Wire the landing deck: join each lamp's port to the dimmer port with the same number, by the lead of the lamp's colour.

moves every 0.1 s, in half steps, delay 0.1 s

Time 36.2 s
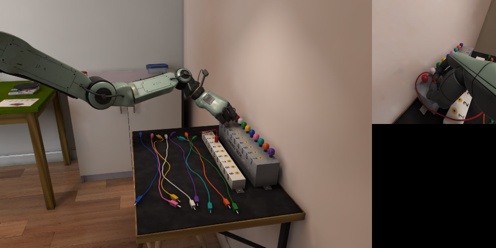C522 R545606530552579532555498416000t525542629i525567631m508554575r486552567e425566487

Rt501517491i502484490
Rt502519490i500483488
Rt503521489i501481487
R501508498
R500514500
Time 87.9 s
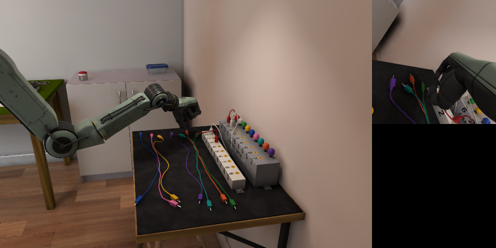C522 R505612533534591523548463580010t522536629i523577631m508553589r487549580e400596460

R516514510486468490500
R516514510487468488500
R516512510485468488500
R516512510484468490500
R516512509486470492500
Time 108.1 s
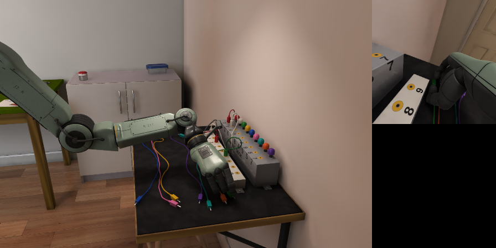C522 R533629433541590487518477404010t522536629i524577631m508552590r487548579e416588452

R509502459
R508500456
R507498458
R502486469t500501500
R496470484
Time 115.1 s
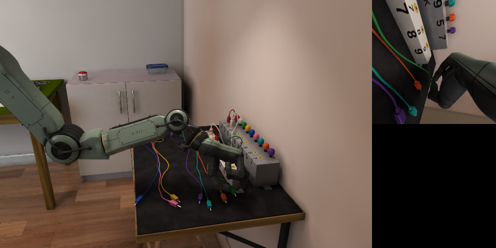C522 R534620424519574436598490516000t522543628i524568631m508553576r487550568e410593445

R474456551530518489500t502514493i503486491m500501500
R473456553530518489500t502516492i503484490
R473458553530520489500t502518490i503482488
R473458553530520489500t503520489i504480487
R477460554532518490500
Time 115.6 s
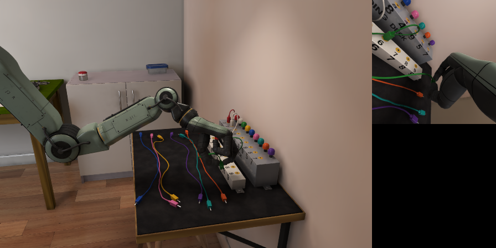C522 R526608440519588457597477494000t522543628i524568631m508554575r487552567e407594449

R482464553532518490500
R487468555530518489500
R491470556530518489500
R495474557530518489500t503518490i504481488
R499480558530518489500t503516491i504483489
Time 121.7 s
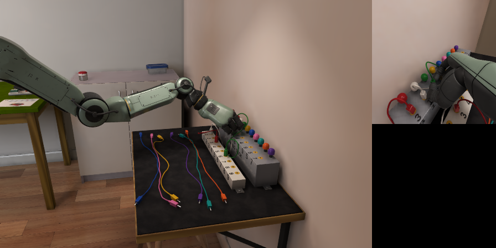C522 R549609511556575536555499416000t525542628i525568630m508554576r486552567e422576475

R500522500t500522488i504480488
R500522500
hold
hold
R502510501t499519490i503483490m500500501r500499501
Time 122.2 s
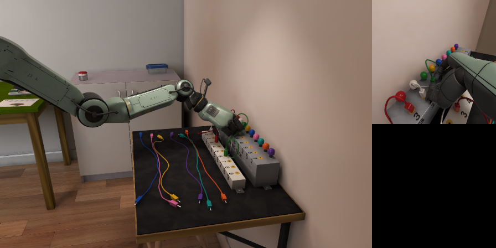C522 R549610511556574536555499416000t526542628i525567630m508554576r486552567e422577475

R502502501t498510495i501493495m500499506r501498505
R502500501t497498499i499505499m500499510r501498507
Rt497494501i498509501m500501509r501496509
Rt497493501i498509501m500500503r500498510
R499498496i499506501m500500503r500500509
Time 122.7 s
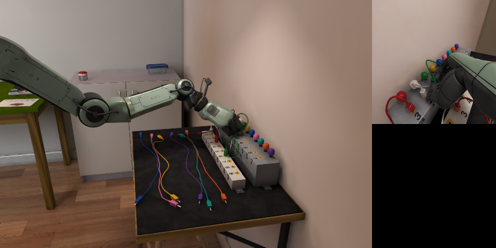C522 R549610511556575535555499416003t523540628i524572630m508553585r487549574e422576475

R490494491t500498500i500501500m500500502
R479486486m500500504r500501503
R472468482t501500500r500500499
R470456482r500500497
R469452485500496500500t500501500
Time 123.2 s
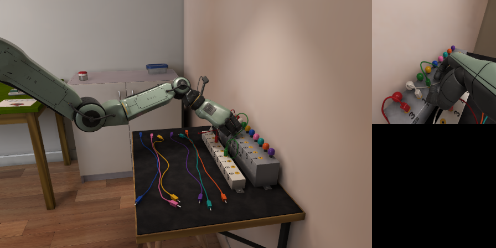C522 R545606508556575535555499416010t522535629i524577631m508553589r487549583e418581472

R468456489498492501500
R464472496498482501500
R462488504498472501500
R461500508496466501500
R460504512496464499500
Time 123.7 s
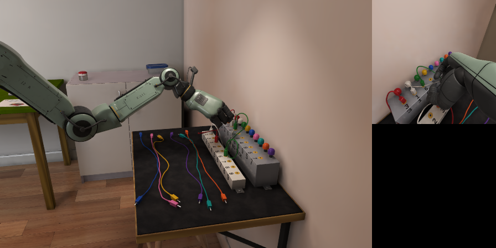C522 R535597506550576541565498424009t522536629i524577631m508553590r487549580e412587468

R460508512496464499500
R460506512496464501500
R460506512498464501500
R461508512498464501500
R461510512496462501500
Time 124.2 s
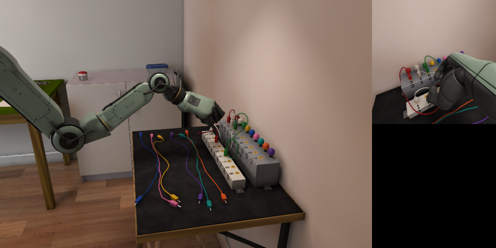C522 R523599510534578552587495451009t522536629i524577631m508553590r487549580e404594461

R461510512496462501500
R462514510498464501500
R463514513498464501500
R463516513496464501500
R463518513496464501500
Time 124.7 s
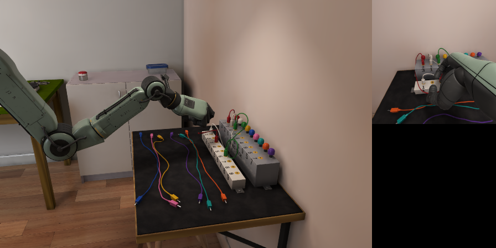C522 R511602514514581558599494485009t522536629i524577631m508553590r487549580e400597456

R466518512496464501500
R466520512496464501500
R465522513497462503500
R467522514497464503500
R468522512496464501500
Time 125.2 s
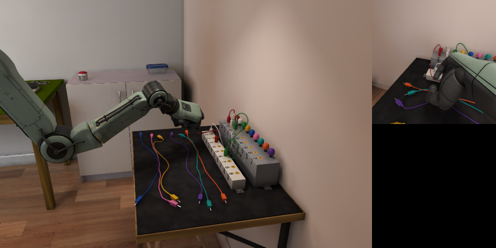C522 R500608518493583555598495520009t522536629i524577631m508553590r487549580e400598453

R465524513496464501500
R467524514496464501500
R467524514496464501500
R465524513496464501500
R465524513496464501500
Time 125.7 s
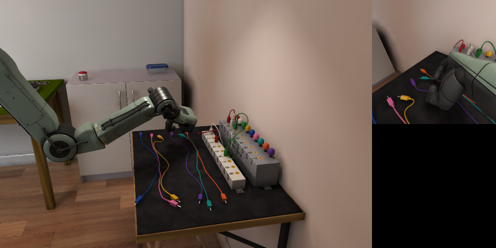C522 R490615521475585546585497553009t522536629i524577631m508553590r487549580e402596453

R465524515496464501500
R467522514498466501500
R481512509498480501500
hold
hold
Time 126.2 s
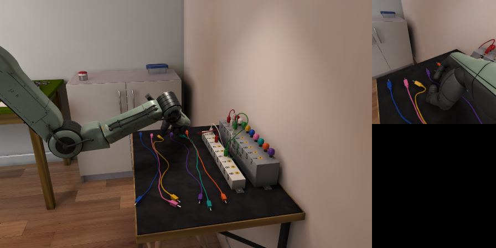C522 R481620524463587533566499575009t522536629i524577631m508553590r487549580e406594455

hold
R521478485490510497500
R539454469481522495500
R547444465477526494500
R546444467477526494500
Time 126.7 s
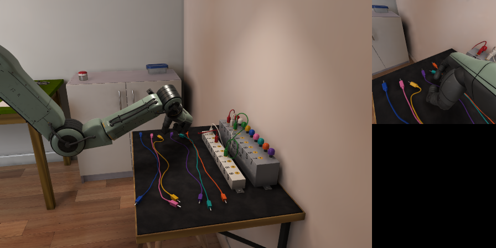C522 R486615521467590530572504570009t522536629i524577631m508553590r487549580e408593456

R546444467477526494500
R546446467477526494500
R548446467477526494500
R548446467477526494500
R546446467475526493500
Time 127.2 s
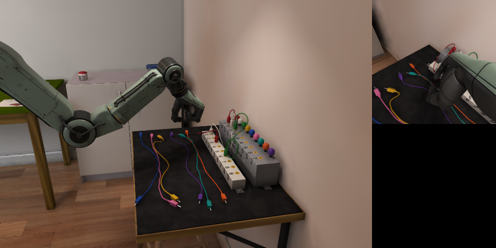C522 R499601511478596516587512548009t522536629i524577631m508553590r487549580e417586460

R546446469475526493500
R548446469475526493500
R543450470477524494500
R526470482487514494500
hold
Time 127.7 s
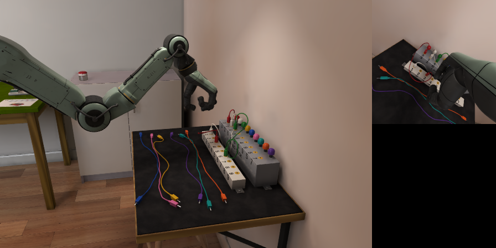C522 R513585500486599499597514520009t522536629i524577631m508553590r487549580e427575466

R502500501498500499500
hold
hold
Ri500501500
Rt515505503i499507504m499499505r500499501
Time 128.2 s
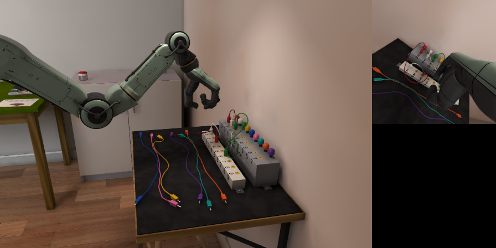C522 R513585500486599498597514519009t522536629i524577631m508553590r487549580e428574467

Rt542526499i500545511m498511536r499501521
Rt554547486i502572501m496562560r496528554
Rt541562469i508577482m498615535r492588555
Rt509563461i510549475m500611496r492619514
Rt488545469i509521484r495592481
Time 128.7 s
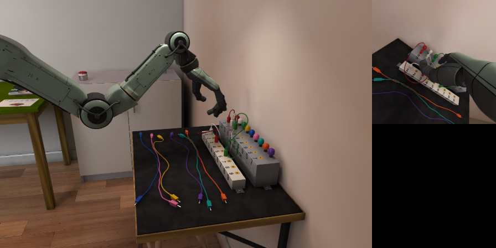C522 R513585500486599498597514519039t584591611i527659628m505640649r481605645e428574467

Rt484522485i505505495m501520485r500531485
Rt491504500i503496505m500499501r500503497
Rt496491512i502483515m500448524r502466519
Rt490481520i503476519m500388503r505407509
Rt479475520i503475517m501383448r508386461
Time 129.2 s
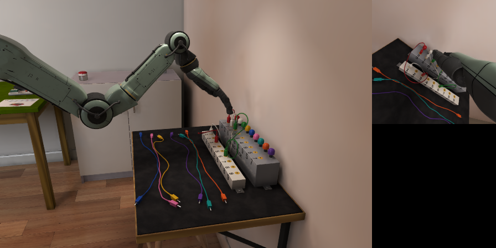C522 R513585500486599498597514519014t567618597i536659629m506644647r479644638e428574467

Rt478481512i502483510m502431428r507421432
Rt483489506i500490505m501483450r503475441
Rt493496500i499492504
Rt497497501m500501495r500501492
R504500499t500497502m500501498
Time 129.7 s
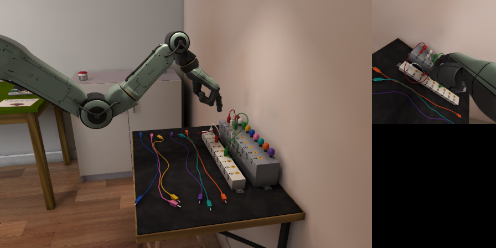C522 R513585500486599498597514519000t542595613i537633644m507548578r487545572e428574467

R532508498t500498501
R561516496
R572520494
R569520496
R551520497
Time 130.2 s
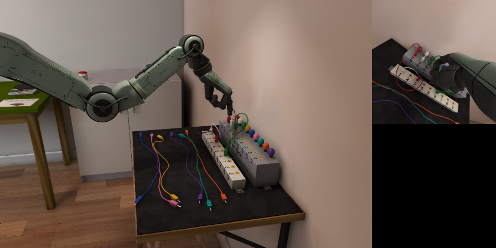C522 R526589499485599497597515519000t542593614i537632645m507549578r487545571e433568466

R529522500
R513524499
R504524499
R500526500
R500526500
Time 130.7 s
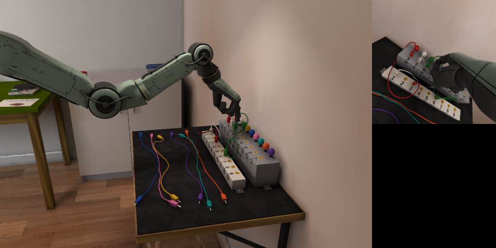C522 R532595499486599498597514519000t542593614i537632645m507549578r487545571e436565465

R498526499
R500526500
R500526500
R500524500
R496520501
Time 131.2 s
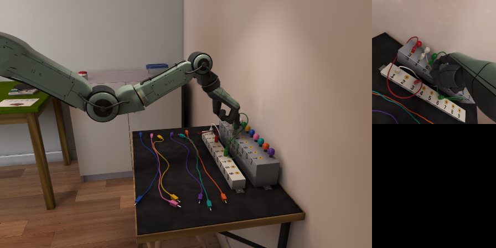C522 R532602499486599498597514519000t542593614i537632645m507549578r487545571e434568465

R490516499
R483510502
R478504504i500499500
R478502511
R481502516i500497501
